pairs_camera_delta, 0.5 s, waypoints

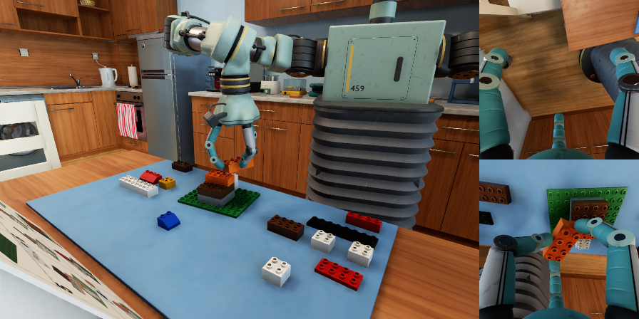R -3 4 581, 4 92 38, -51 -31 80, 47, tips 0 -18 141, 37 10 145, -36 11 145. L 526 -48 288, 0 95 31, -94 -11 32, 142, tips 0 82 147, 71 -41 147, -71 -41 147. Base. Camera 1050, 0 -95 -31

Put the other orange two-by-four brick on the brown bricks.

R: position x=-59 y=-2 z=+4 rotation rx=+2.9 ry=+33.6 rz=+13.4 grip=-15 thumb thumb_x=+0 thumb_y=+6 thumb_z=-3 index index_x=-38 index_y=-7 index_z=-15 middle middle_x=+38 middle_y=-7 middle_z=-15 | L: position x=+0 y=+0 z=+0 rotation rx=-0.1 ry=+0.0 rz=+0.0 | base forward=+0 left=+0 turn_left=+0.0
